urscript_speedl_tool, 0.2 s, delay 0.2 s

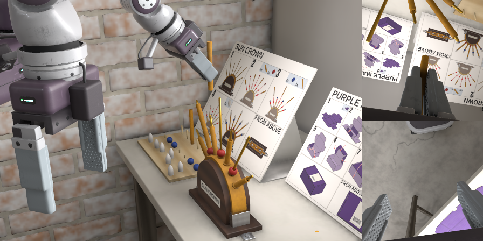R -138 243 502, 0 100 0, 38 0 92, 94. L 44 263 1031, 57 77 30, -46 0 89, 10. Base. Camera 1317, -2 34 94, 100 5 0

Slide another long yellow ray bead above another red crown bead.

speedl(in_tool([-0.001, -0.002, 0.000, 0.00, 0.00, 0.00]), a=5) # right
rq_move(0) # right
speedl(in_tool([0.021, -0.133, -0.033, 0.14, 0.00, 0.19]), a=5) # left
rq_move(236) # left
set_base([0.000, 0.000, 0.00])
